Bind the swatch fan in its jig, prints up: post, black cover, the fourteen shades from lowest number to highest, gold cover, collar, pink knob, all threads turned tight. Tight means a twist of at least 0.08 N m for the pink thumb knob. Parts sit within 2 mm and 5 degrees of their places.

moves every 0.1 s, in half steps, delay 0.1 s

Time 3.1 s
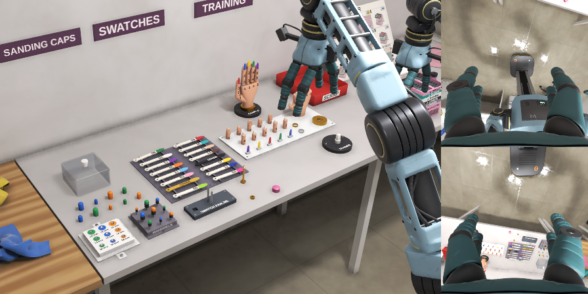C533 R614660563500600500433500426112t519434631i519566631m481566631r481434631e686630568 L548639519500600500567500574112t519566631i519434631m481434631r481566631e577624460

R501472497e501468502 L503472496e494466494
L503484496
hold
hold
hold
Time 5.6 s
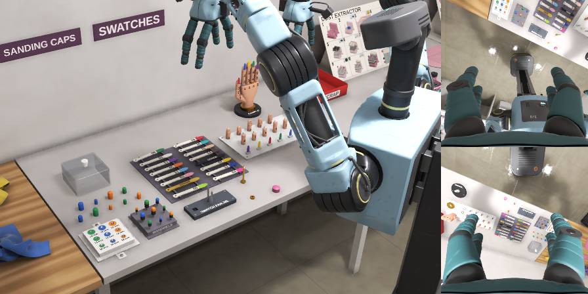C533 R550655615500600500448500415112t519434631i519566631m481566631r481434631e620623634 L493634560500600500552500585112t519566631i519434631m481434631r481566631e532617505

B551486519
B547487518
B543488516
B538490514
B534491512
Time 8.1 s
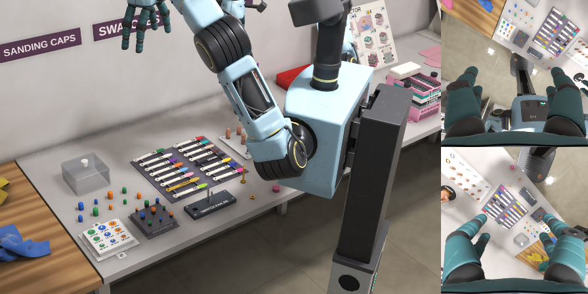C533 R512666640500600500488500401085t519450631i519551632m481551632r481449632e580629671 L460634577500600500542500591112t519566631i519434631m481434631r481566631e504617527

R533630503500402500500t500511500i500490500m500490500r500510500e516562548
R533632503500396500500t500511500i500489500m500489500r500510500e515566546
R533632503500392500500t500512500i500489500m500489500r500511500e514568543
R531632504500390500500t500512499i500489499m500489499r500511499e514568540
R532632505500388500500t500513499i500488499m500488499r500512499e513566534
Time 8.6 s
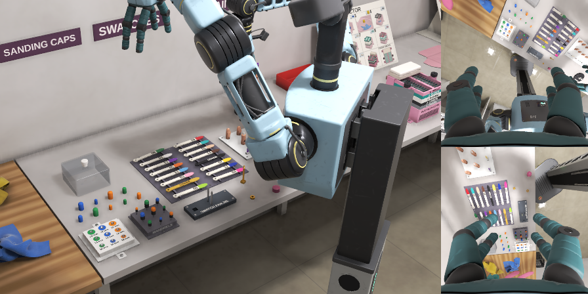C533 R518693641500600500554500416052t519468632i519536632m481536632r481464632e583642681 L460634577500600500542500591112t519566631i519434631m481434631r481566631e504617527

R532632505500386500500t500511500i500488500m500488500r500512500e514566531
R533632503500384500500t500505500i500488500m500488500r500512500e511564526
R533632503498386501500t500504500i500495500m500495500r500505500e509566520
R533632503500388500500t500502500i500495500m500495500r500505500e509572522
R531632504500390500500t500505499i500494498m500494498r500506498e509578520
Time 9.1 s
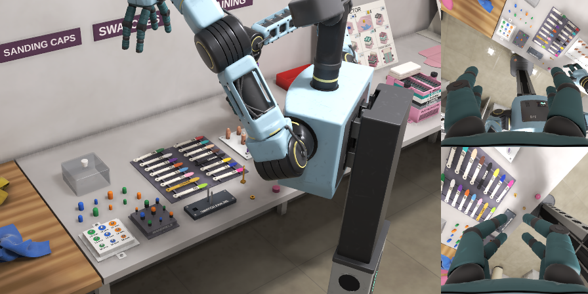C533 R525721643500600500598500480023t519481631i519520631m481520631r481480631e585656687 L460634577500600500542500591112t519566631i519434631m481434631r481566631e504617527

R531632504501394502500t500501500i500497500m500497500r500503500e505574513
R526632502501400502500t500499500e498572510
R521628500501406502500e489566506
R512616501500414500500e482554505
R506600499500422500500e480544504
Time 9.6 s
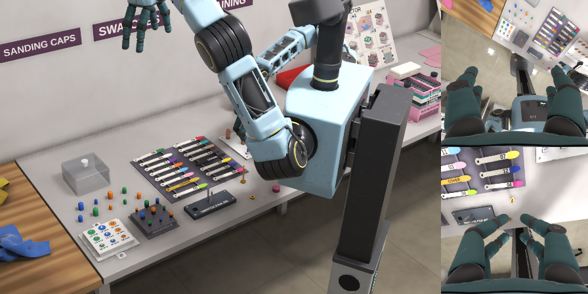C533 R530748644500600500586500552018t519483631i519517631m481517631r481483631e586671690 L460634577500600500542500591112t519566631i519434631m481434631r481566631e504617527

R504576498498434501500e485536497
R502552499499448503500e493528499
R502528499501468502500e496516500
R502512499501484502500e500510500
hold
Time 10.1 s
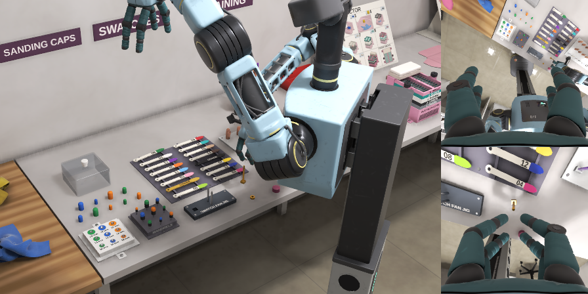C533 R531763644501600499557500583018t519483631i519517631m481517631r481483631e583678690 L460634577500600500542500591112t519566631i519434631m481434631r481566631e504617527

hold
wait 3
R501498497
R502498495
hold
hold
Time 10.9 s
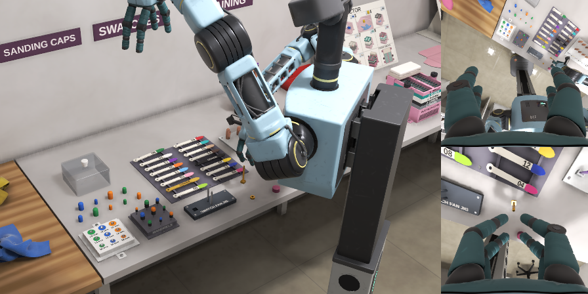C533 R531764644500600500553500585018t519483631i519517631m481517631r481483631e583678690 L460634577500600500542500591112t519566631i519434631m481434631r481566631e504617527

R501498497
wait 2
R501512497500504500500
R501528497500508500500
R501548497
R500560496
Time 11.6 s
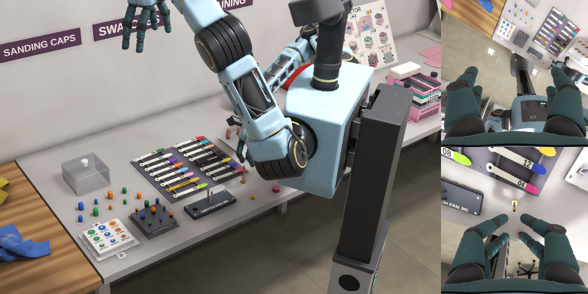C533 R531765643500600500554500584018t519483631i519517631m481517631r481483631e582679690 L460634577500600500542500591112t519566631i519434631m481434631r481566631e504617527

R500556496
R500544496
R501526497
hold
hold
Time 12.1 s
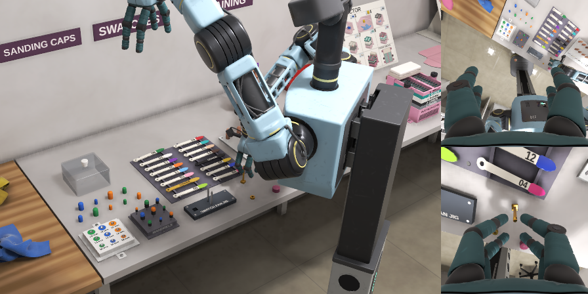C533 R530776643500600500556500583018t519483631i519517631m481517631r481483631e578683690 L460634577500600500542500591112t519566631i519434631m481434631r481566631e504617527

hold
hold
R500500500
hold
hold
R500498500
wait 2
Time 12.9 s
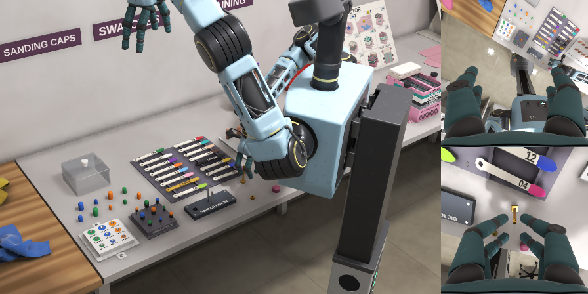C533 R530776643500600500556500583018t519483631i519517631m481517631r481483631e578683690 L460634577500600500542500591112t519566631i519434631m481434631r481566631e504617527

hold
Rt500504500i500495500m500495500r500505500
hold
Rt500504500i500495500m500495500r500505500
Rt500505500i500495500m500495500r500505500
Ri500495500m500495500r500505500
